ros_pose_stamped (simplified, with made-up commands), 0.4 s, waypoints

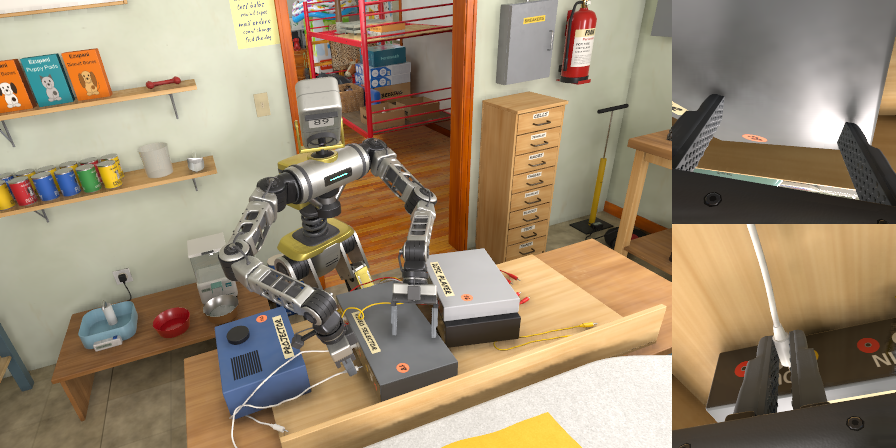R 535 -371 78, 11 23 -97, -91 42 0, 11. L 580 -189 99, 40 -54 -74, 80 60 0, 88. Base. Camera 1170 -863 897, -70 55 -47, 65 75 -10
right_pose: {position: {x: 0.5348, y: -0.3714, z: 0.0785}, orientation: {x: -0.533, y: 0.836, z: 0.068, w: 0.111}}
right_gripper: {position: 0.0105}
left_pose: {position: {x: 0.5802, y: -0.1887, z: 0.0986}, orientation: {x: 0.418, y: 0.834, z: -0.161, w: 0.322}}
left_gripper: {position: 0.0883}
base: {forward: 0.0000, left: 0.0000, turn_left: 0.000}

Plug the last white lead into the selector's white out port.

right_pose: {position: {x: 0.5372, y: -0.3731, z: 0.0760}, orientation: {x: -0.533, y: 0.836, z: 0.069, w: 0.110}}
right_gripper: {position: 0.0000}
left_pose: {position: {x: 0.5809, y: -0.1879, z: 0.0866}, orientation: {x: 0.419, y: 0.837, z: -0.158, w: 0.314}}
base: {forward: 0.0000, left: -0.0001, turn_left: 0.000}
